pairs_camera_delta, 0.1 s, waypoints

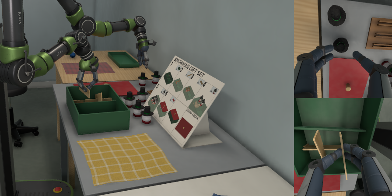R -281 -46 1468, -16 93 32, -86 3 -51, 0, tips 0 -8 144, 12 7 146, -12 8 146. L -16 -199 1862, 5 91 41, 36 37 -86, 45, tips 0 32 146, 12 -30 147, -12 -30 147. Base. Camera 636, 8 -93 -37

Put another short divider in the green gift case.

R: position x=-7 y=+32 z=+11 rotation rx=-0.1 ry=+6.5 rz=+2.6 grip=+1 thumb thumb_x=+0 thumb_y=+17 thumb_z=-9 index index_x=+0 index_y=-15 index_z=-7 middle middle_x=+0 middle_y=-13 middle_z=-6 | L: position x=-1 y=+0 z=+1 rotation rx=-0.1 ry=+0.4 rz=+0.1 grip=+1 thumb thumb_x=+0 thumb_y=+0 thumb_z=-1 index index_x=+0 index_y=+0 index_z=+0 middle middle_x=+0 middle_y=+0 middle_z=+0 | base forward=+0 left=+0 turn_left=+0.0
